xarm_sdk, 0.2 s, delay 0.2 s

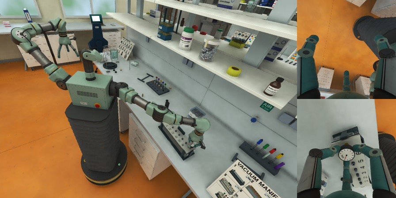R -201 -799 1038, 0 0 -100, 23 97 0, 35, tips 0 -26 146, 23 12 145, -22 12 146. L 319 319 1366, 0 0 -100, 0 -100 0, 142, tips 0 82 147, 71 -41 147, -71 -41 147. Base. Camera -778 -432 1903, 77 0 -64, 9 -99 11
right.set_servo_cartesian([-201.4, -798.8, 1037.5, -179.9, 0.0, 166.5])
right.set_gripper_position(212)
right.move_thumb(0.0, -25.7, 145.5)
right.move_index(23.3, 11.9, 145.5)
right.move_middle(-22.0, 12.5, 145.8)
left.set_servo_cartesian([318.9, 318.8, 1366.4, -180.0, 0.0, 0.0])
left.set_gripper_position(850)
left.move_thumb(0.0, 82.0, 146.6)
left.move_index(71.1, -41.0, 146.5)
left.move_middle(-71.1, -41.0, 146.5)
base.move(0.0, 0.0, 0.0)

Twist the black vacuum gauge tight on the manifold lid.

right.set_servo_cartesian([-201.6, -798.3, 1038.0, -180.0, -0.1, 109.6])
right.set_gripper_position(125)
right.move_thumb(0.0, -11.7, 139.5)
right.move_index(0.4, 3.4, 134.5)
right.move_middle(-0.4, 1.1, 134.8)
left.set_servo_cartesian([318.8, 319.5, 1366.3, -180.0, 0.1, 0.1])
base.move(0.1, 0.0, 0.0)
